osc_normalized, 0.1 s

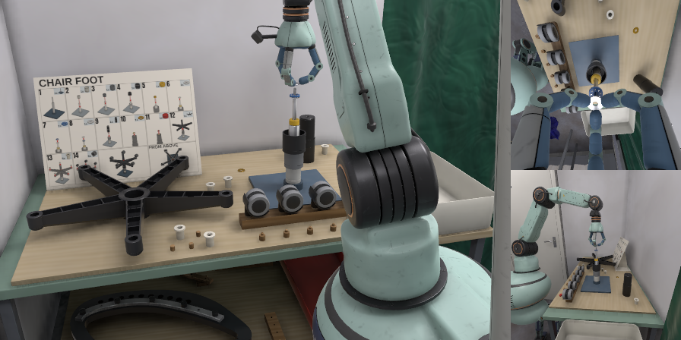R -70 -523 300, 0 1 -100, -62 -78 0, 18, tips 0 -17 133, 15 8 133, -15 8 132. Base. Camera 294 576 581, -21 -89 -40, -97 24 -2

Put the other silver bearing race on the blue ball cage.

[0.001, 0.000, -0.013, 0.000, 0.000, 0.000, 0.95, 0.000, 0.000, 0.000, 0.000, 0.000, 0.000, 0.000, 0.000, 0.000, 0.000, 0.000, 0.000]
